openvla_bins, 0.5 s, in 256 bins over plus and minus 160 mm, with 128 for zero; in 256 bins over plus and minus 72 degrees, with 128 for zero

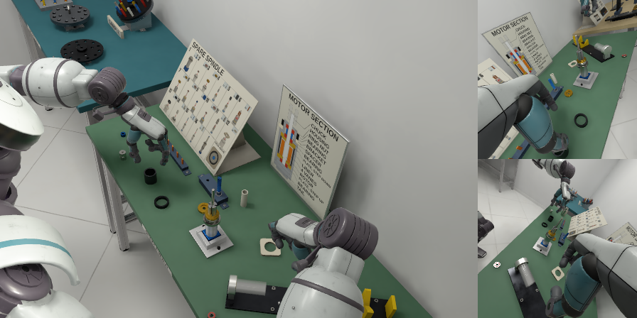R 116 232 1092, -7 70 71, -50 -64 59, 27, tips 24 25 133, 25 91 135, 9 54 93. L -267 0 1398, -7 81 58, -100 -9 2, 35, tips 21 -19 153, 21 -96 155, 9 -54 93. Base. Camera 1143, 7 -71 -70

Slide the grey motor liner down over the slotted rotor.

128 128 128 128 128 128 59 128 128 128 128 128 128 128 128 128 101 146 177 127 117 120 76 128 128 128 128 128 128 128 128 128 128 128 128
